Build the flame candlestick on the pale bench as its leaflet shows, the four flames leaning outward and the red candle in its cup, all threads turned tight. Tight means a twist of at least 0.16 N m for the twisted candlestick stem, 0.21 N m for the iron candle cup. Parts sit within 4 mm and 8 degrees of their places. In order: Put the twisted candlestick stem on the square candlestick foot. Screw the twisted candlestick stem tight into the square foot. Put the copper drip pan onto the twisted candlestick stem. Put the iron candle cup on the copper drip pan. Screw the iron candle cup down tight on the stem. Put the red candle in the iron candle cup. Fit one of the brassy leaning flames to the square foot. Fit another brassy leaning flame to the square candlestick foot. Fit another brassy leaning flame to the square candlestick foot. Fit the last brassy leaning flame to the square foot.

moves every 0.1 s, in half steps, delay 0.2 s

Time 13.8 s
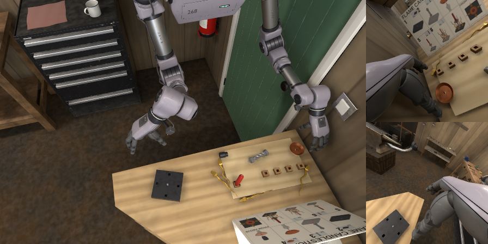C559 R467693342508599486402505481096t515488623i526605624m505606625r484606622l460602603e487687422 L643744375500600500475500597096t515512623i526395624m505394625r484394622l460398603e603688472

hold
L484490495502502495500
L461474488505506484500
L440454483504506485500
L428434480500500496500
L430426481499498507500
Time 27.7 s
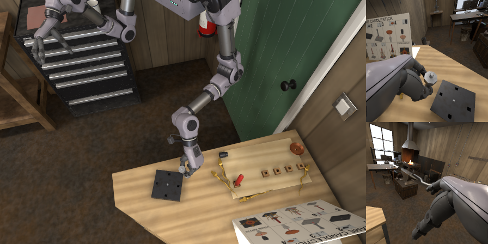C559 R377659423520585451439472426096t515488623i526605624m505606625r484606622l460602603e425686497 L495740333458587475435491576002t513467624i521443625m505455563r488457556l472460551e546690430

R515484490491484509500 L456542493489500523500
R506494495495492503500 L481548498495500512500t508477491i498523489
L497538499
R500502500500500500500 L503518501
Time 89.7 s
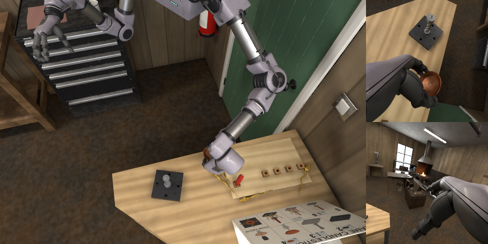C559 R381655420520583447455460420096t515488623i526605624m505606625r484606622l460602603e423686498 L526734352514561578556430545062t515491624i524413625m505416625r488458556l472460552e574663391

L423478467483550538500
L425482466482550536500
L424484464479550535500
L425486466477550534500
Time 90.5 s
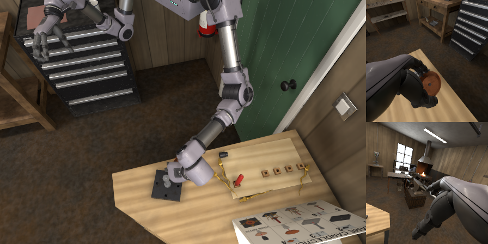C559 R381655420520583447455460420096t515488623i526605624m505606625r484606622l460602603e423686498 L495729336521590539598480494062t515491624i524413625m505416625r488458556l472460552e547673384

L457504481476554528500
L462508483477552525500
L470512484478548522500
L474518488483542520500
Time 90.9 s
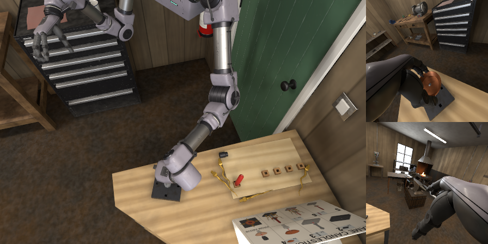C559 R381655420520583447455460420096t515488623i526605624m505606625r484606622l460602603e423686498 L485730331512598515591496458062t515491624i524413625m505416625r488458556l472460552e535673382

L486532494488528513500
L493542499494514505500
L498530501
hold
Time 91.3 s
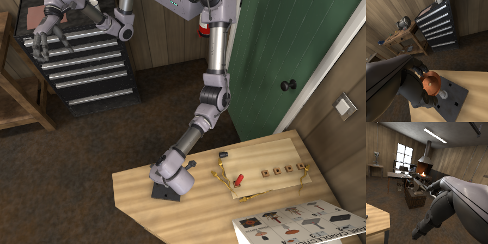C559 R381655420520583447455460420096t515488623i526605624m505606625r484606622l460602603e423686498 L481736329504600504579499439062t515491624i524413625m505416625r488458556l472460552e528673381

hold
hold
hold
hold
hold
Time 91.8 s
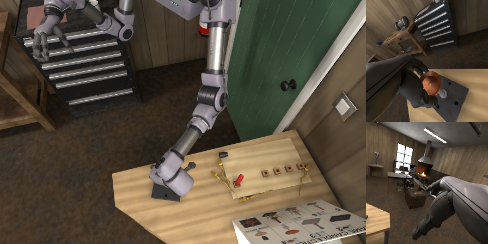C559 R381655420520583447455460420096t515488623i526605624m505606625r484606622l460602603e423686498 L480738329504600504579499439062t515491624i524413625m505416625r488458556l472460552e527673381

L500502500
L501504497504500498500
L499506498
L499508498
L501510502
L500510500
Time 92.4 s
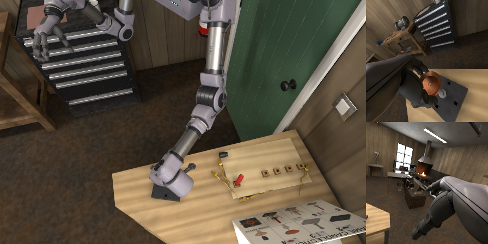C559 R381655420520583447455460420096t515488623i526605624m505606625r484606622l460602603e423686498 L480739328505600505579499439062t515491624i524413625m505416625r488458556l472460552e525672380

L499510498
L500510500
L500510500
L500510500
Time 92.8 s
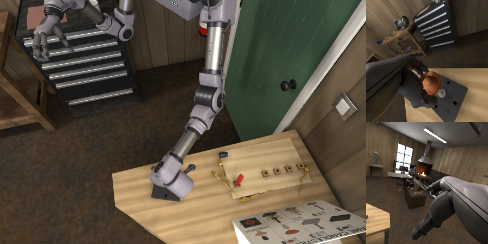C559 R381655420520583447455460420096t515488623i526605624m505606625r484606622l460602603e423686498 L481741328505600505579500439062t515491624i524413625m505416625r488458556l472460552e524672380

L500508500
hold
hold
Lt501494500i500504500m500503500
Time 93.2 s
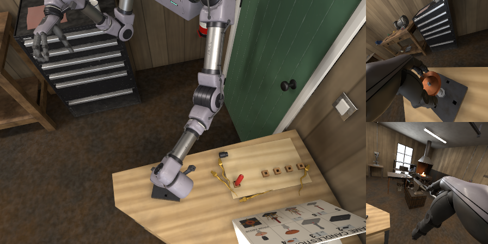C559 R381655420520583447455460420096t515488623i526605624m505606625r484606622l460602603e423686498 L481743329505600505579499439061t515491624i524413625m505416625r488458556l472460552e523672380

Lt500501500i500500501m500500501
Li500499500m500499500
hold
Lt500501500i500499499m500499499
Li500499500m500498500
Lt500505500i500495500m500495500
Lt500508500i501492500m500492500r500501504l500501504
Lt500511500i501490500m500490500r500501505l501502505
Lm500492500r500501505l500502505
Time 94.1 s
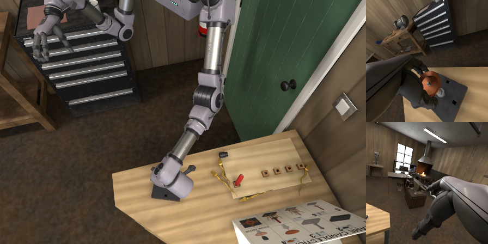C559 R381655420520583447455460420096t515488623i526605624m505606625r484606622l460602603e423686498 L481743329505600505579499439071t515495624i525409625m505411625r488458557l472460552e523672380

Li500498500r500501505l500501504
Li500501500r500501504
Lr500500503l500500502
Lr500500502
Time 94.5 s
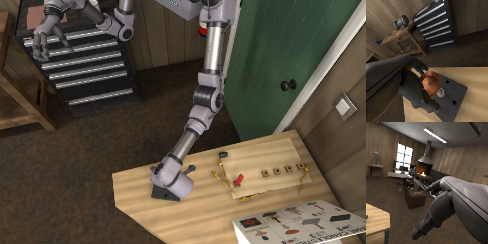C559 R381655420520583447455460420096t515488623i526605624m505606625r484606622l460602603e423686498 L481743329505600505579499439089t515505624i525401625m505402625r489460563l473463558e523672380

hold
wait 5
L499482503
L501452506501504502500
L523448524504512498500
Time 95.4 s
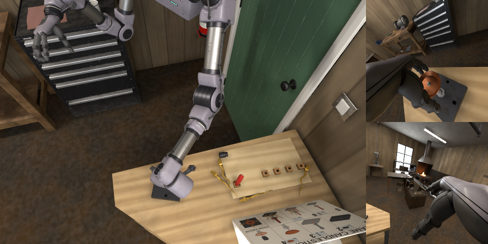C559 R381655420520583447455460420096t515488623i526605624m505606625r484606622l460602603e423686498 L481743329505600505579499439088t515505624i525402625m505402625r489460566l473463559e524672380

L559474551509520496500
L586508569511522490500
L596538566510514484500
L594550563511506481500
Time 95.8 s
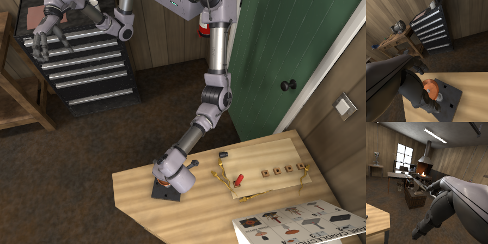C559 R381655420521583447455460420096t515488623i526605624m505606625r484606622l460602603e423686499 L489735336508599508573500431088t515505624i525402625m505402625r489460566l473463559e538675385

L592552563511502481500
L594548567510502479500
L595538569513504480500
L594526571515508481500
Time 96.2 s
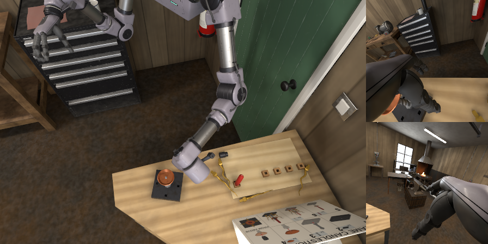C559 R381655420521583447455460420096t515488623i526605624m505606625r484606622l460602603e423686499 L510745351521597514569495428088t515505624i525402625m505402625r489460566l473463559e551678393

L594514576516512483500
L596506580518514482500
L590498578518512482500
L585494576516512483500
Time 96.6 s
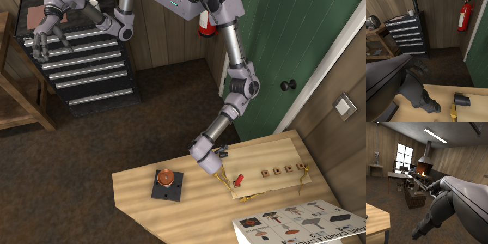C559 R381655420521583447455460420096t515488623i526605624m505606625r484606622l460602603e423686499 L530750367535591522563494422088t515505624i525402625m505402625r489460566l473463559e564677401

L574492568515512486500
L557492556514510488500
L546492546512508492500
L530492534509504496500
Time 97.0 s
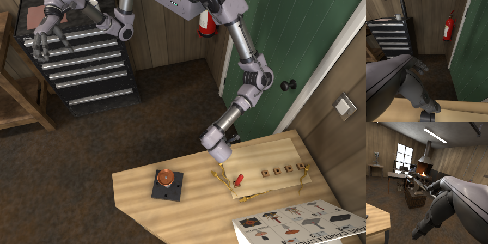C559 R381655421521583447455460420096t515488623i526605624m505606625r484606622l460602603e423686499 L548748383548583528555497416088t515505624i525402625m505402625r489460566l473463559e575673408

hold
L501500502502500499500
hold
L500500500
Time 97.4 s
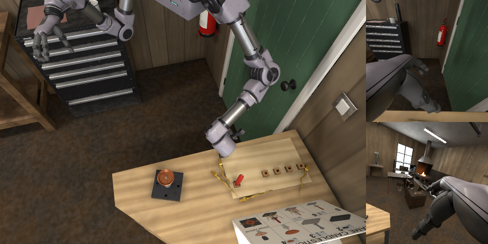C559 R381655420521583447455460420096t515488623i526605624m505606625r484606622l460602603e423686498 L554747389551580531552499415088t515505624i525402625m505402625r489460566l473463559e578671410

B501502496
B502506484
B505512466
B507518450
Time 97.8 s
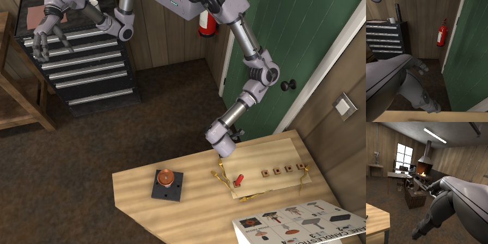C559 R381655421520583447454460420096t515488623i526605624m505606625r484606622l460602603e424686499 L553747388551580531552500414088t515505624i525402625m505402625r489460566l473463559e577671407

B509522439
B510524436
B510524436
B509522440
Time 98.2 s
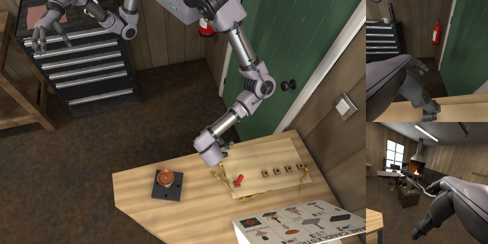C559 R376655432512582445443460429096t515488623i526605624m505606625r484606622l460602603e431686502 L541747372556580522538499407088t515505624i525402625m505402625r489460566l473463559e567671386

B507517452
B505512467
B502505485
hold
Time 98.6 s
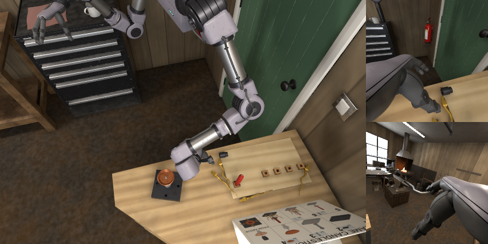C559 R372655443502582443432460439096t515488623i526605624m505606625r484606622l460602603e437686504 L525747357559580513522499402088t515505624i525402625m505402625r489460566l473463559e554672368

hold
hold
hold
hold
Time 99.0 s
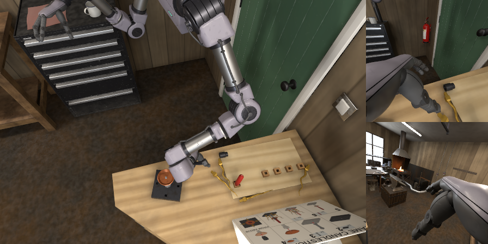C559 R372655445502583444431460440096t515488623i526605624m505606625r484606622l460602603e438686504 L524747357559580512521500402088t515505624i525402625m505402625r489460566l473463559e554671368

L533510517502502499500t500498500i500501500m500501500
L565522532501504497500t500494500i500505500m500505500
L577528538t500491500i499508500m500508500
L571532534501502497500t500490500i499509500m500510500
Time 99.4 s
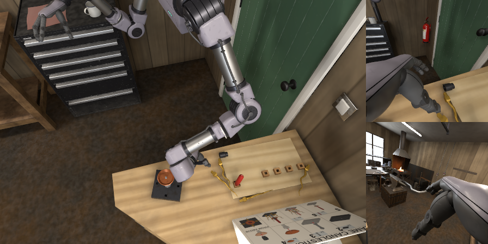C559 R372654444502582444431460440096t515488623i526605624m505606625r484606622l460602603e438686504 L528748359559580512520500402086t515504624i525402625m505402625r489460566l473463559e558670370

L549540522t500489500i499510500m500511500
L529544513t500489500i499510500m500511500
L511528504t500495500i499511500m500510500
Lt500496500i500505500m500505500
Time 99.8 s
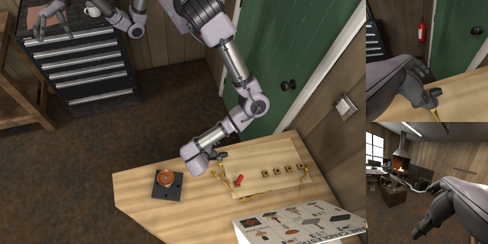C559 R372655444502583444431460440096t515488623i526605624m505606625r484606622l460602603e438686504 L542756365561579512518500402061t515491624i524415625m505415625r489460566l473463559e561671376

Lt500497500i500504500m500503500
Lt500496500
Lt500498500i500502500m500502500
Lt500494499i500504499m500504499r500500498l500500499
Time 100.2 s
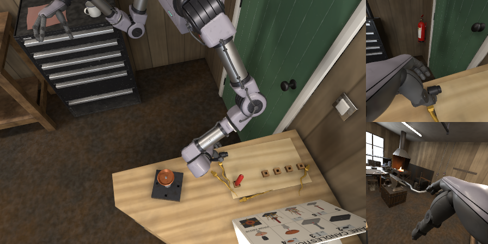C559 R372655444502583444431460440096t515488623i526605624m505606625r484606622l460602603e438686504 L542758365561579511518500402048t515485624i523422626m505423625r489460566l473463559e561672376

Lt500499500i500501500m500501500r500499500l500499500
Li500499500m500499500r500500501l500500501
L500504500r500500501l500500501
L505518502
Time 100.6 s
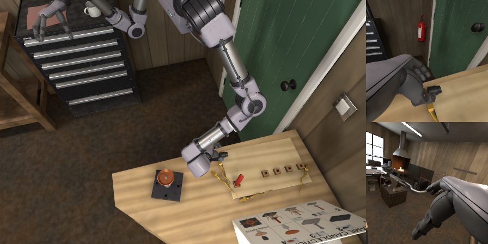C559 R372655444502583444431460440096t515488623i526605624m505606625r484606622l460602603e438686504 L542758365561579511518500402042t515482624i523425625m505425625r489460565l473462559e561672376

L512534505501500502500
L513538504
L513536503
L510528502
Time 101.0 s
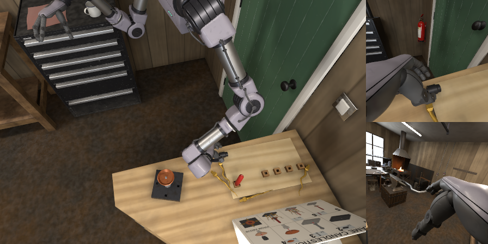C559 R372655444502583444431460440096t515488623i526605624m505606625r484606622l460602603e438686504 L544763366560579512518501402044t515483624i523423625m505424625r489460566l473462560e557675379

L505522502
L504512500
hold
L500500500
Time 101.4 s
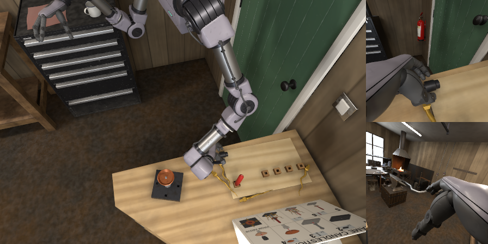C559 R372655444502583444431460440096t515488623i526605624m505606625r484606622l460602603e438686504 L546769366560579512518501402044t515483624i523423625m505424625r489460566l473462560e554678380

hold
Lt500498500i500502500m500501500
Lt500495500i500505500m500505500
Lt500491500i499508500m500508500
Lt500490500i499510500m500510500
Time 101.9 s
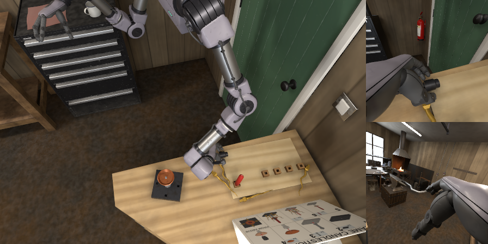C559 R372655444502583444431460440096t515488623i526605624m505606625r484606622l460602603e438686504 L546769366560579512518500402043t515482624i523425625m505424625r489460566l473462560e554678381

Lt500499500i500502500m500501500
Lt501490498i500505499m500505499r500500499l500500499
Lt502475491i499512496m500511495r500500497l500500497
Lt505460481i498521492m500520491
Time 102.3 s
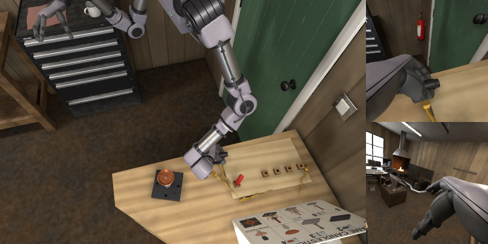C559 R372655444502583444431460440096t515488623i526605624m505606625r484606622l460602603e438686504 L546769366560579512518500402028t515475624i522432625m505432625r489460566l473462560e554678381

L500498500t505460481i498522492m500520491r500500497l500500497
L500494500i498522492m500521491r500500497l500500498
L500486500t505462481l500500498
L500478500r500500497l500500498
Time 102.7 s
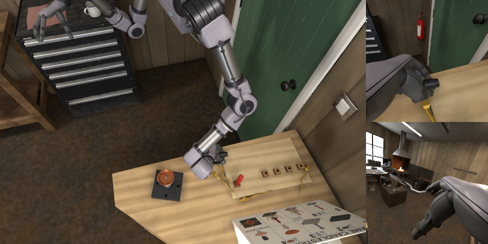C559 R372655444502583444431460440096t515488623i526605624m505606625r484606622l460602603e438686504 L546769366560579512518500402021t515470623i522434625m505434624r489460563l473462556e555677380

L502474499t506464482i498519493m500519492l500500498
L500474500t505466485i499518494m500517493r500499497l500499498
L500478500t505469486i499517494r500499497l500499498
L500488500t505471488i499516495m500516493l500499498
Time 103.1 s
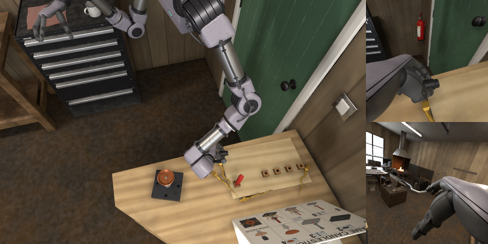C559 R372655444502583444431460440096t515488623i526605624m505606625r484606622l460602603e438686504 L546764366560579511518500402021t514470623i522435625m505434625r489460559l473462554e559674379

Lt504473489i499515495m500515494r500499498
Lt504474490m500514494l500499499
Lt503475490i499514495r500498499
L499496498497498499500r500499500l500499499
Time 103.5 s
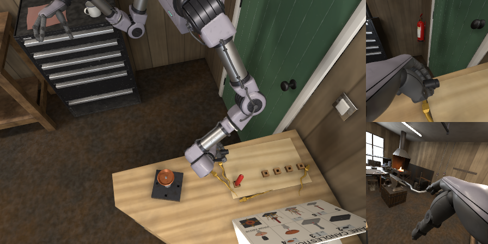C559 R372655444502583444431460440096t515488623i526605624m505606625r484606622l460602603e438686504 L546762366560579511518500402021t515470624i522434625m505434625r488458556l473461551e561673378

L498476496492496497500t503474490
L495458494485494492500t503471488i499516495m500515494
L491458491474490488500t504469487i499517494m500516493
L486468489467484487500
